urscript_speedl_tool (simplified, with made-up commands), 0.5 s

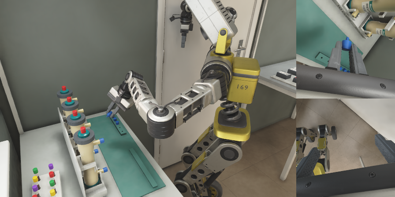R 221 347 1359, 0 100 7, 20 -7 98, 110. L -167 544 853, -54 84 6, -73 -50 46, 16. Base. Camera 1503, 0 48 88, 100 -1 0

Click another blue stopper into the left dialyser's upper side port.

right: speedl(in_tool([0.000, 0.000, 0.000, 0.00, 0.00, 0.00]), a=5)
right: rq_move(0)
left: speedl(in_tool([0.189, -0.018, -0.075, 0.32, 0.65, 1.24]), a=5)
left: rq_move(255)
set_base([0.000, 0.000, 0.000])
